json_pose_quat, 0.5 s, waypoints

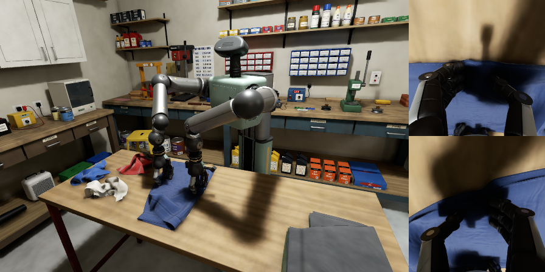R 544 10 861, -2 -1 -100, -84 -55 2, 46, tips 0 -33 144, 23 31 146, 0 31 146, -23 31 146. L 438 175 860, -1 -2 -100, 85 53 -2, 46, tips 0 32 145, 23 -31 146, 0 -31 146, -23 -31 147. Base. Camera 850 921 1463, -49 -79 -37, -84 55 -5
{"right": {"position": [0.544, 0.010, 0.861], "rotation": [0.009, 0.879, -0.477, -0.005], "gripper": 0.046, "thumb": [0.000, -0.033, 0.144], "index": [0.023, 0.031, 0.146], "middle": [0.000, 0.031, 0.146], "ring": [-0.023, 0.031, 0.146]}, "left": {"position": [0.438, 0.175, 0.860], "rotation": [0.001, -0.487, -0.873, 0.010], "gripper": 0.046, "thumb": [0.000, 0.032, 0.145], "index": [0.023, -0.031, 0.146], "middle": [0.000, -0.031, 0.146], "ring": [-0.023, -0.031, 0.147]}, "base": [0.000, 0.000, 0.000]}

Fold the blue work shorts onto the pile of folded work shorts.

{"right": {"position": [0.544, 0.010, 0.856], "rotation": [0.010, 0.879, -0.476, -0.006], "gripper": 0.019, "thumb": [0.000, -0.017, 0.142], "index": [0.023, 0.020, 0.145], "middle": [0.000, 0.020, 0.145], "ring": [-0.023, 0.020, 0.145]}, "left": {"position": [0.438, 0.175, 0.856], "rotation": [0.003, -0.487, -0.873, 0.010], "gripper": 0.019, "thumb": [0.000, 0.016, 0.141], "index": [0.023, -0.021, 0.145], "middle": [0.000, -0.021, 0.145], "ring": [-0.023, -0.021, 0.145]}}
